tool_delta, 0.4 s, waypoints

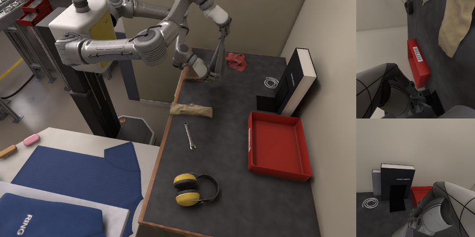R 209 510 919, 24 94 24, 70 0 -71, 0, tips 18 47 135, 24 56 136, 6 53 136, -11 51 131. L 202 752 884, 85 50 18, -21 0 98, 0, tips 17 -43 135, 28 -51 135, 6 -53 136, -11 -51 131. Base. Camera 1820, -1 78 62, 100 1 0

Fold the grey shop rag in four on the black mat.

R503503500t503525490i497484494m499491495r500501500 L501505486500500500501t503474489i493512495m500509495r500500500 B500500500
